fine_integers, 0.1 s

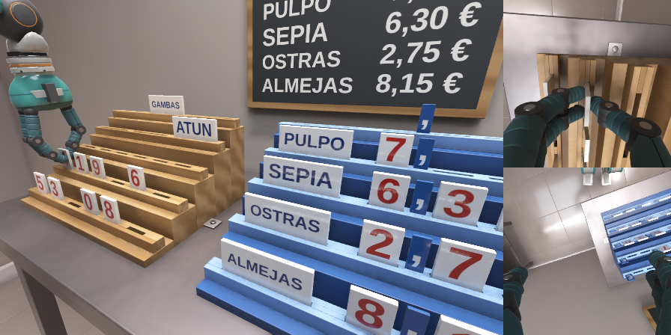R 422 -121 417, 0 0 -100, 0 100 0, 126, tips 0 -75 146, 12 74 147, -12 74 147. L 241 664 94, 8 2 -100, 96 27 9, 2, tips 0 10 147, 12 -9 148, -12 -9 147. Base. Head 45 19. Camera 174 66 222, 67 67 -32, 71 -71 0
42197,-12119,41688,10,-31409,-50,12610,0,-7489,14558,1152,7363,14674,-1151,7364,14674,24115,66408,9418,18651,24599,1088,206,0,968,14671,1152,-948,14781,-1151,-950,14748,0,0,0,7840,3244

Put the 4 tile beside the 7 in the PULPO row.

42204,-12132,41680,10,-31408,-52,12610,0,-7487,14560,1152,7360,14675,-1151,7360,14675,24168,66407,12274,18836,24834,587,0,0,-884,13564,1151,340,14016,-1152,439,13988,-4,11,0,7834,3243
